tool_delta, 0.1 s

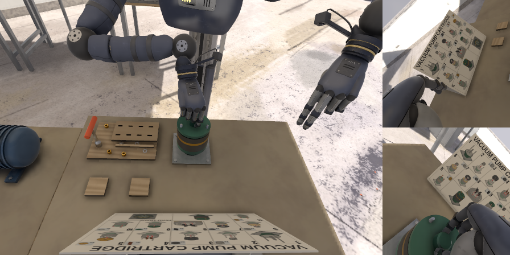R 41 490 466, -1 100 -1, 30 -1 -95, 13, tips 16 28 124, 16 66 125, 6 45 63, -10 43 56, -22 42 51. L 322 341 377, 0 100 0, 62 0 78, 96, tips 15 12 123, 23 -105 125, 7 -106 126, -10 -40 66, -21 -39 60. Base. Camera 1490, 5 75 66, 100 -6 0

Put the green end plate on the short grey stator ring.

R500500500500500500487t505538482i506462480m500499500r500499500l501500500 L500500500t500500500i500499500r500500500l500500499 B500500500
